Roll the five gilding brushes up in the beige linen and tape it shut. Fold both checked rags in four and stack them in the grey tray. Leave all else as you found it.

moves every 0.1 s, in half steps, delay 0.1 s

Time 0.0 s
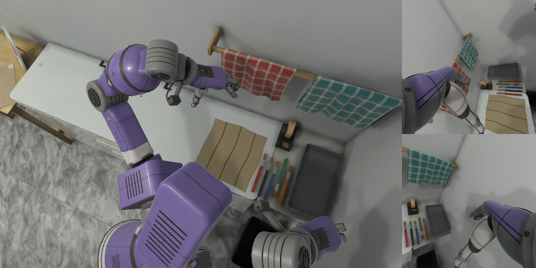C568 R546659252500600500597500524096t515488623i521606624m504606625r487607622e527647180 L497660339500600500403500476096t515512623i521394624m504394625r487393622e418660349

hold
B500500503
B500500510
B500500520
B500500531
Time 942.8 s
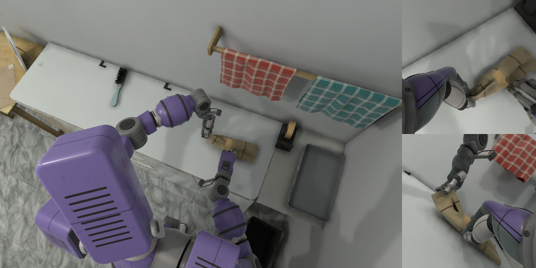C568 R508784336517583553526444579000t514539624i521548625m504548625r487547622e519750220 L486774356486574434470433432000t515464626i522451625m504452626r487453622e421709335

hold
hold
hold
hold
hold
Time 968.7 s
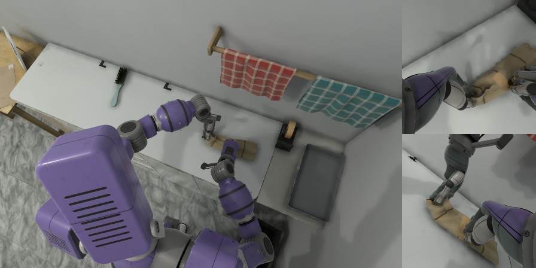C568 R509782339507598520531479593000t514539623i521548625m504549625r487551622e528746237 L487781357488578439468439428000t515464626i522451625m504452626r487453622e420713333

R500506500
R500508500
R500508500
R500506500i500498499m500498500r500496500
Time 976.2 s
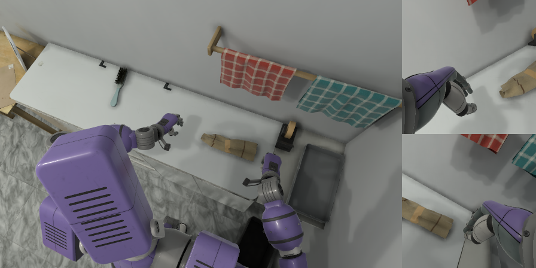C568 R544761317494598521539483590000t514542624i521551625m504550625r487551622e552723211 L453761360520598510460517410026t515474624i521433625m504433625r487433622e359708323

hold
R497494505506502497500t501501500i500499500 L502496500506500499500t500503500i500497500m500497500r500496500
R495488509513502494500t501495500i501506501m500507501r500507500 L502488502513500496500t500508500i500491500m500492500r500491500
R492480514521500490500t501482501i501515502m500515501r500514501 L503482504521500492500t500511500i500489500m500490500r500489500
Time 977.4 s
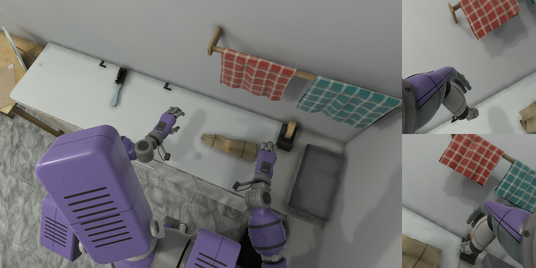C568 R541748327515578561532438572048t514515625i521579625m504578625r487578621e535738206 L457749364534579551468561428048t515485624i521422625m504422625r487421622e358715318

R497472519528502487500 L512470510531500489500
R498468521528502485500 L514468510529500489500
R498466523528502485500 L516466511528498487500
R500464522530502487500 L518466513530496487500e521518504
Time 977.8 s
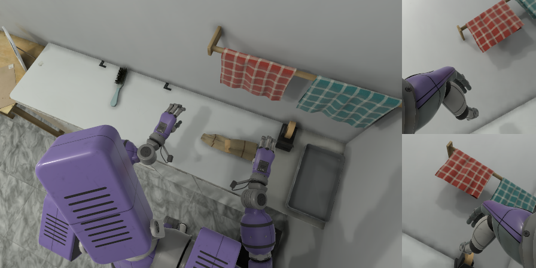C568 R541742331522564574526423559048t514515625i521578625m504578625r487578621e526744207 L460742367540564566473576441048t515485624i521422625m504422625r487421622e359718317

R500464522530502487500 L521464515531498489500e523516506
R502464522528502487500 L521464515529498489500e525518504
R502466522526502487500 L519466515529498489500
R503472518523502490500 L516472511523498490500
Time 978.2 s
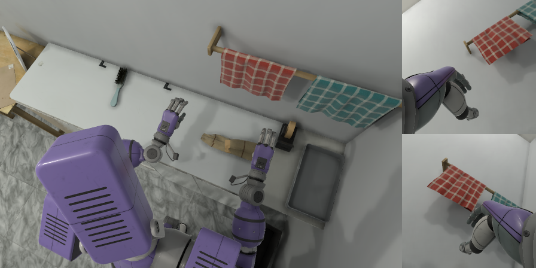C568 R541733337528543585518410540048t514515625i521578625m504578625r487578621e511752215 L464733370543544579482590460048t515485624i521422625m504422625r487421622e364722317

R502480512517502491500 L514480508515500493500
R501490506 L507490505510500496500
L502496502
hold
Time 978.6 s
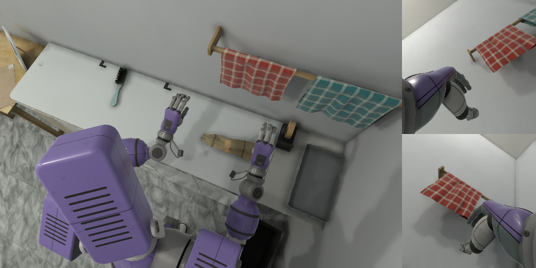C568 R542728340532531590513405528048t514515625i521578625m504578625r487578621e501755222 L467728373545531584487595472048t515485624i521422625m504422625r487421622e368724318

hold
R500486500498500502500 L506486497498500500500
R502468502496500503500 L513470496496500503500
R504452501494500503500 L521452494492500503500
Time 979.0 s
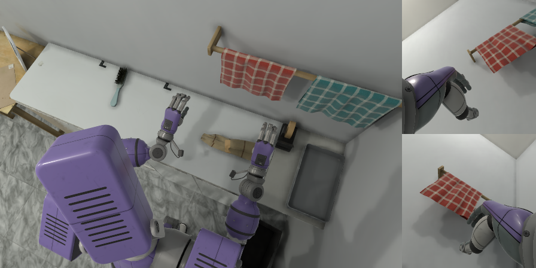C568 R542727340532531589513405529048t514515625i521578625m504578625r487578621e503754221 L467727372544531584487595471048t515485624i521422625m504422625r487421622e368724318

R503440504490500504500 L527440493490502504500e516484524
R503432504489500504500 L529432493490502504500e523480528
R503436504489498506500e606454512 L529434493490500504500e527482528
R503434506489498506500e595450520 L529434493490500504500e533482529
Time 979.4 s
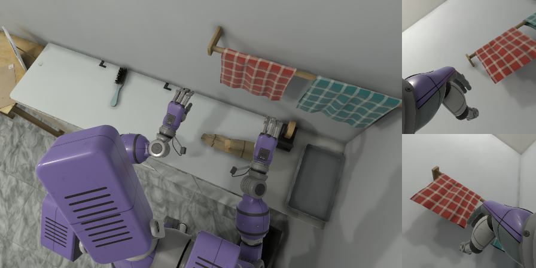C568 R542713340531539587516408535048t514515625i521578625m504578625r487578621e528746222 L474713371544538581484592465048t515485624i521422625m504422625r487421622e374720324

R503432508489500504500e584448530 L532432495490502504500e538478532
R505432507489500504500 L532430495490502504500e542474533
R505434507489498506500 L530436497490500504500e546474533
R505432507487498506500 L532434497489500504500e550470532
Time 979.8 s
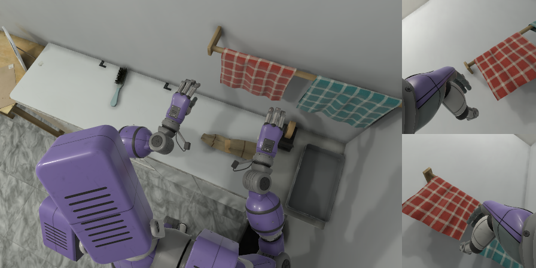C568 R543699342528548583520412543048t514515625i521578625m504578625r487578621e544734230 L481698369543546578481589458048t515485624i521422625m504422625r487421622e383715331

R506430509485500507500 L534432496487500504500e554464531
R506430511483500507500 L532432498487500506500e558458531
R508430513481500509500 L532434498487500506500e558456529
R509428515481500509500 L534432498485500507500e561450526
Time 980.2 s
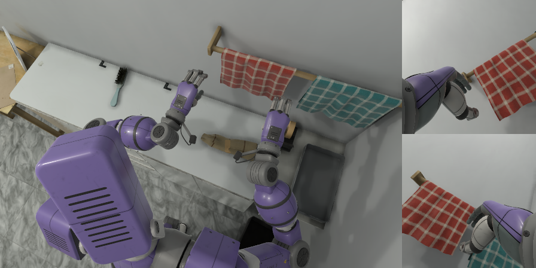C568 R544686343526557578524418552048t514515625i521578625m504578625r487578621e553724239 L487686369542554573478584451048t515485624i521422625m504422625r487421622e392709337

R509428515481498509500 L535432500485500507500e563446522
R509432519477498510500 L535438504483500507500e560446516
R512434522475500510500 L536438506483500507500e561444512
R513444528475500510500 L533446513481500507500e554444507
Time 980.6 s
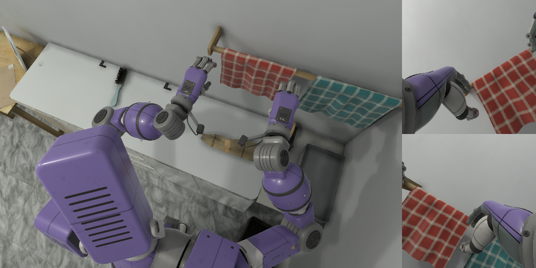C568 R546671347521571568529429565048t514515625i521578625m504578625r487578621e558708254 L495672369539564566474576441048t515485624i521422625m504422625r487421622e406697341

R514456534474500513500 L532456523479500510500
R517464542476500512500 L534464533481500509500
R520472547475500510500 L533472539483500507500
R520482543479500508500 L527482538485500505500
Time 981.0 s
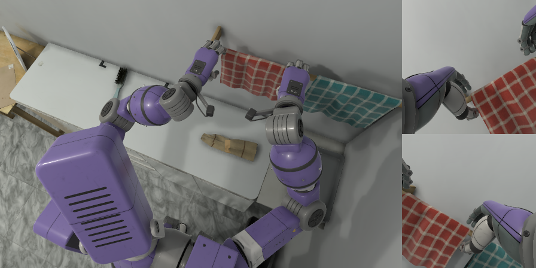C568 R549661354513584552535447577048t514515625i521578625m504578625r487578621e556693268 L502662373534576556469565430048t515485624i521422625m504422625r487421622e418685342

R514492532487500506500 L517492529489500504500
R507496517 L509496517
hold
R500500500
